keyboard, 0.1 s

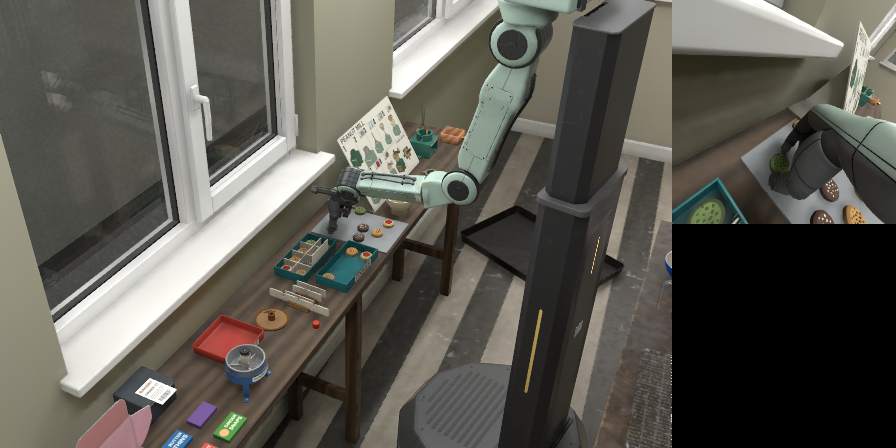R -20 1293 1951, -21 98 1, 8 0 100, 24, tips 19 26 149, 20 86 150, 8 53 90, -13 49 79. Camera 1321, 0 55 83, 100 1 0

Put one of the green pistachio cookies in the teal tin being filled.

-
